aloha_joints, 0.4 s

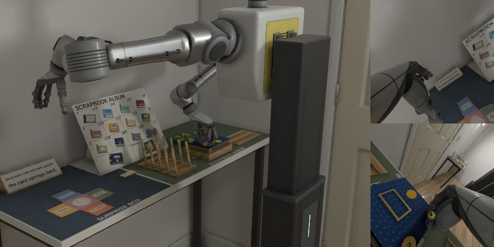R joints 58 47 -92 109 93 -85 -124, 414 -229 74, 0 -1 -100, -96 -30 0, 17, tips 16 35 133, 25 67 135, 7 68 135, -11 43 67. L joints 26 87 -36 127 51 -58 57, 574 420 338, 0 0 -100, -100 0 0, 104, tips 9 10 133, 25 -112 135, 6 -113 135, -11 -113 131. Torso joints 889. Base. Camera -759 1417 766, 59 -76 -29, -79 -62 0
[0.453, 1.516, -0.633, 2.209, 0.890, -1.008, 0.997, 1.00, 0.009, 0.010, 0.133, 0.025, -0.112, 0.135, 0.006, -0.113, 0.135, -0.011, -0.113, 0.131, 1.015, 0.824, -1.599, 1.910, 1.625, -1.491, -2.170, 0.16, 0.016, 0.035, 0.133, 0.025, 0.067, 0.135, 0.007, 0.068, 0.135, -0.011, 0.043, 0.067, 0.889, 0.000, 0.000, 0.000]

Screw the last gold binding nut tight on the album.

[0.453, 1.515, -0.634, 2.208, 0.889, -1.007, 0.996, 1.00, 0.009, 0.010, 0.133, 0.025, -0.112, 0.135, 0.006, -0.113, 0.135, -0.011, -0.113, 0.131, 0.861, 1.010, -1.420, 1.912, 1.783, -1.112, -1.643, 0.02, 0.018, 0.054, 0.127, 0.024, 0.059, 0.132, 0.007, 0.058, 0.131, -0.011, 0.044, 0.063, 0.889, 0.000, 0.000, 0.000]
